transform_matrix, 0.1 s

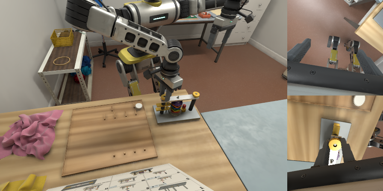R 427 -187 132, 0 0 -100, -100 2 0, 27. L 362 177 256, 0 0 -100, 0 -100 0, 110. Base. Camera 741 -510 571, -59 40 -71, 54 84 2
right matrix: -0.017 -1.000 0.001 0.427 -1.000 0.017 0.001 -0.187 -0.001 -0.001 -1.000 0.132; gripper: 0.027
left matrix: 1.000 0.001 0.000 0.362 0.001 -1.000 0.000 0.177 0.000 0.000 -1.000 0.256; gripper: 0.110
base: 0.000 0.000 0.000

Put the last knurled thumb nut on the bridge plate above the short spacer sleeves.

right matrix: -0.260 -0.966 0.001 0.427 -0.966 0.260 0.001 -0.186 -0.001 -0.001 -1.000 0.132; gripper: 0.038
left matrix: 1.000 0.001 0.000 0.362 0.001 -1.000 -0.001 0.178 0.000 0.001 -1.000 0.256
